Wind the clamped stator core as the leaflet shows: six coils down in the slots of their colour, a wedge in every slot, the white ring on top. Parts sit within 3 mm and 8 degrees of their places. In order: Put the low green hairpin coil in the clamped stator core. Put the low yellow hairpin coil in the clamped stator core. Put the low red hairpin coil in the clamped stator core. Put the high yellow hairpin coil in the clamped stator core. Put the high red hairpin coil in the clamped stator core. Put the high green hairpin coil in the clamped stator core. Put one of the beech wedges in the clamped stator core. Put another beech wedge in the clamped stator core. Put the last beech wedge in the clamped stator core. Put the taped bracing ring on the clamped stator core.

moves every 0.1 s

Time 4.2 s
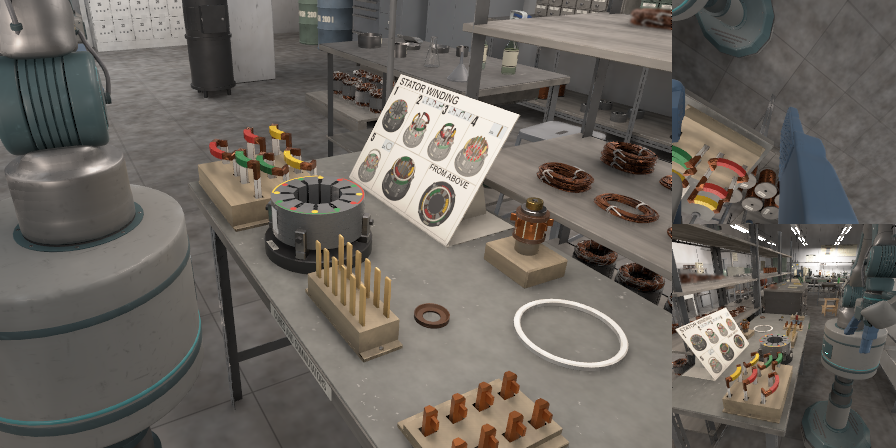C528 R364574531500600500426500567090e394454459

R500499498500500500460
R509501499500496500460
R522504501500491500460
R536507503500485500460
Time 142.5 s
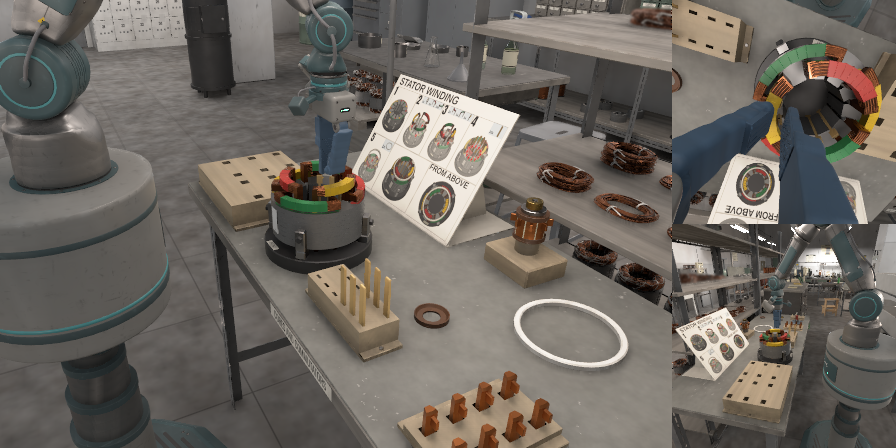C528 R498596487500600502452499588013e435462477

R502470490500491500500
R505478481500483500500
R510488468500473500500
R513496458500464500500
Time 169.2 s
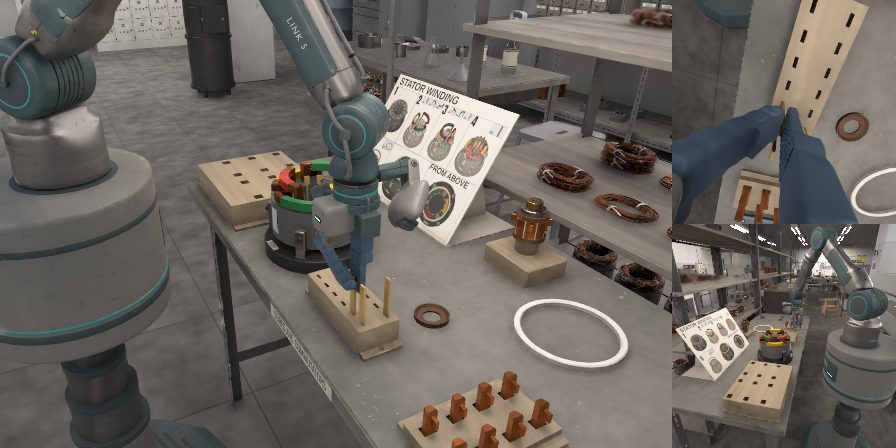C528 R508621425501600500588499548003e453481444

R499474500
R499461500
R498453501
R495451508
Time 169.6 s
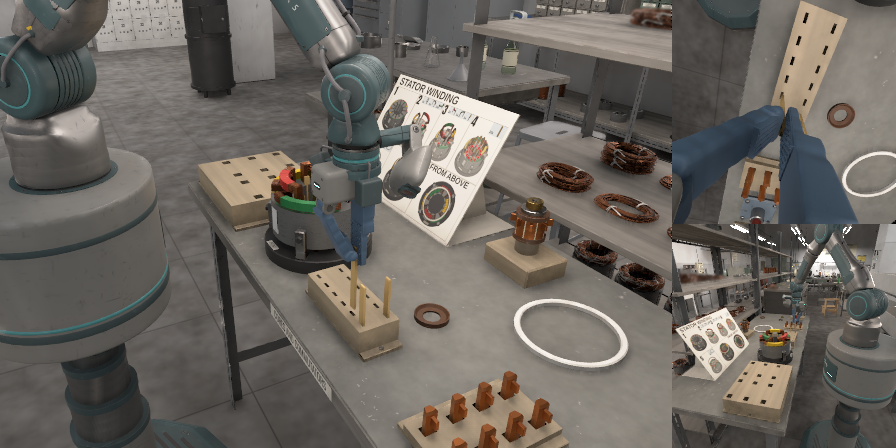C528 R508606425502600500588499548003e445472447

R492454518
R488460528
R484466535
R482472540
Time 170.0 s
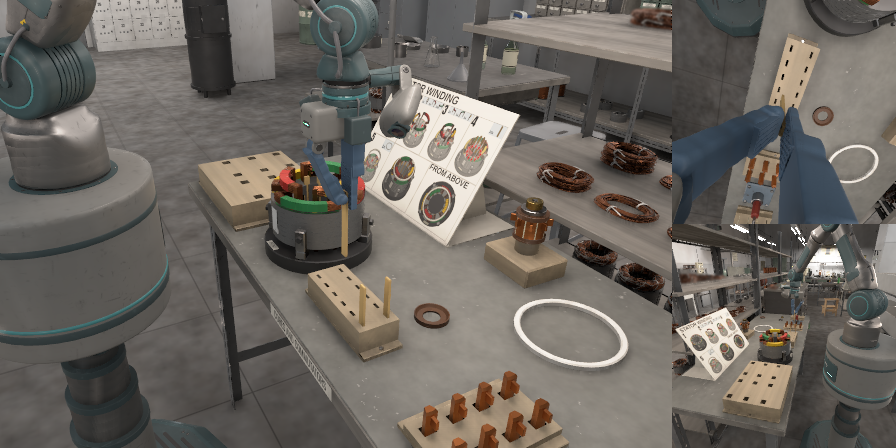C528 R504589436502600499588499548003e433462456

R481476542
R481479544
R480480545
R480482546
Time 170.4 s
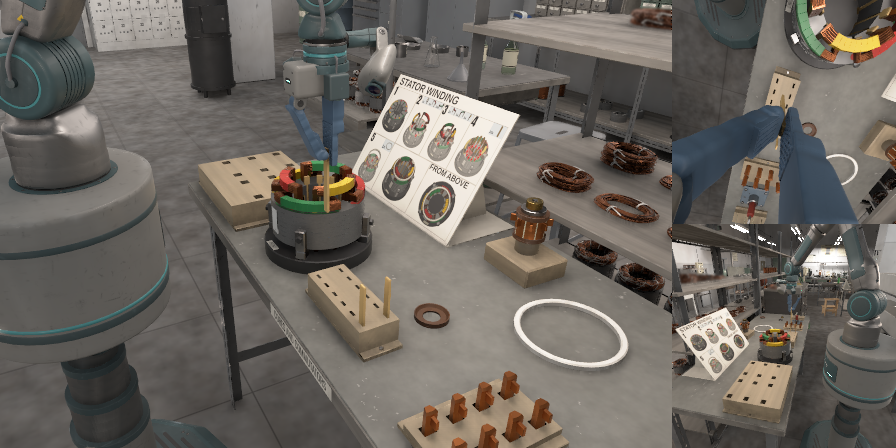C528 R497579455502600499588499548003e421455465

R480484546502500500500
R480485546
R479487546
R479490547
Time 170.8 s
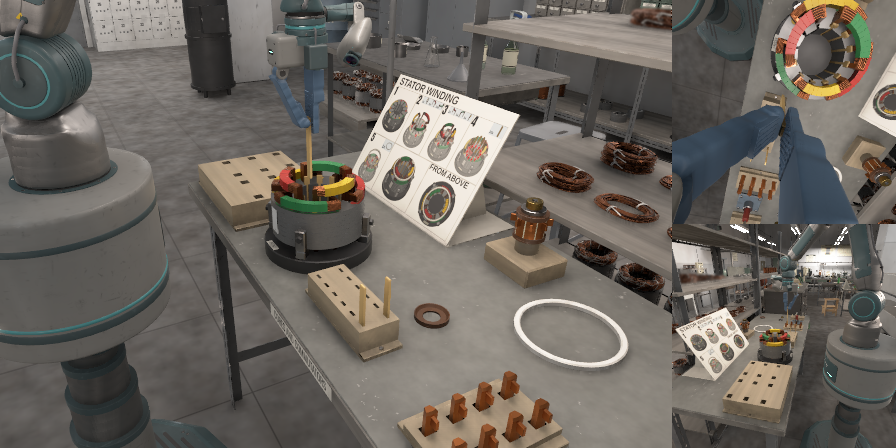C528 R489573476502600500588498548003e411451471

R480495546
R484504537
R488514526501499500500
R494527514
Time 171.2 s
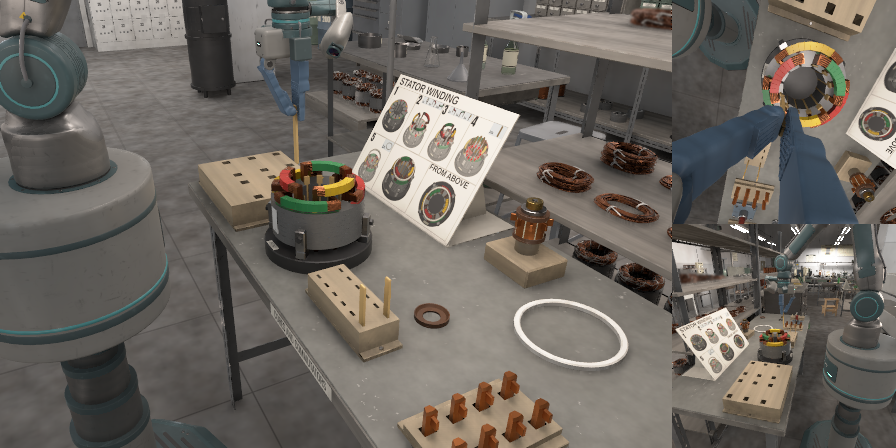C528 R482575492502600500588498548003e408451476

R497536505
R499535500
R498528499
R498515500
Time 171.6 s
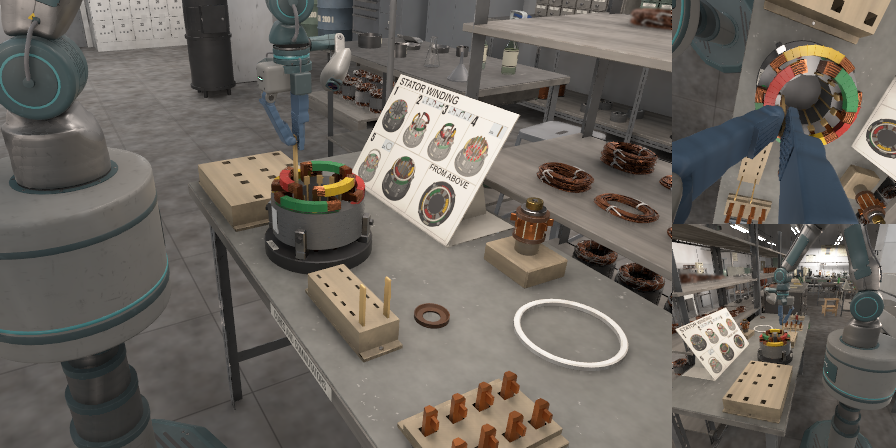C528 R482589493502600501587498548003e419454478

hold
hold
hold
R496501498500501500500
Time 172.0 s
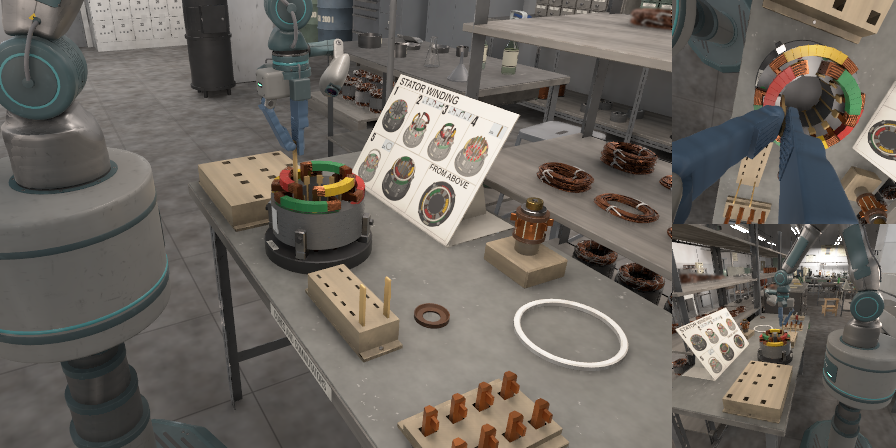C528 R482591493502600501587498548003e419455478

R493502498500502501500
R494503498
R497503499
R499504500
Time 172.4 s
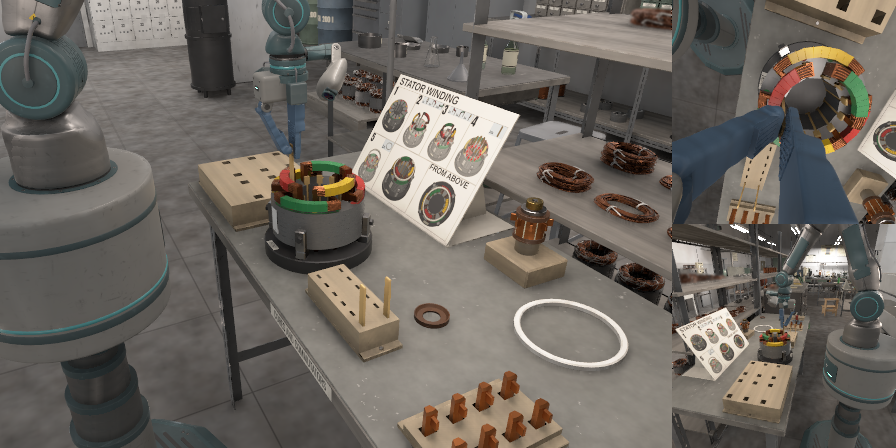C528 R480592492501600501588499547003e420455478

R499504500
R499502500
hold
hold
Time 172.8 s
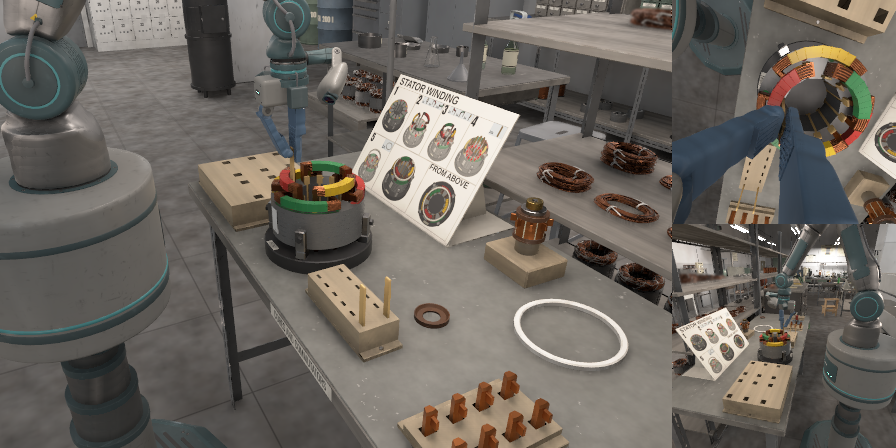C528 R481594493501600501588499547003e421455479

R498512500
R498525500
R499526500
R498519500
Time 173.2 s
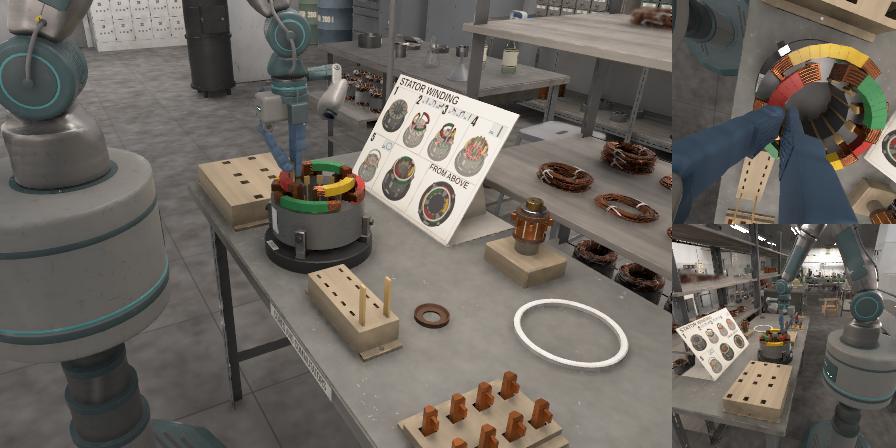C528 R481602493501600501588499547003e428459480

R498509499500500499500
hold
hold
R500498501500500500514
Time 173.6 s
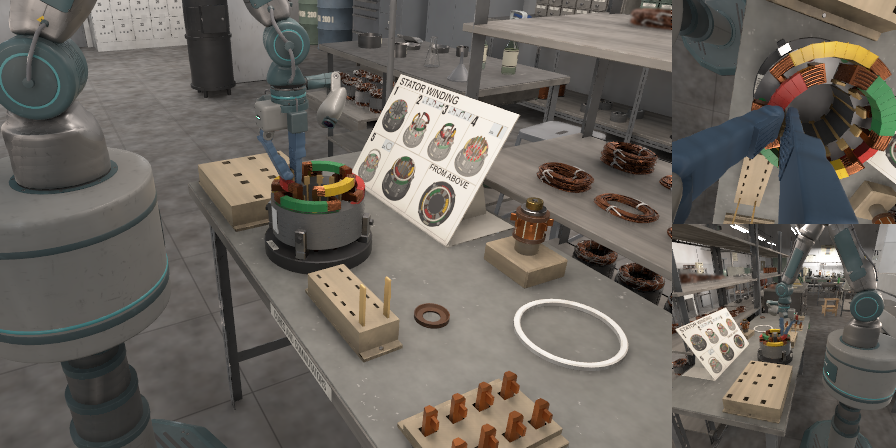C528 R481605492502600501588498547003e430460480

R501497502500500500507
R501490501
R499482500
R499470499
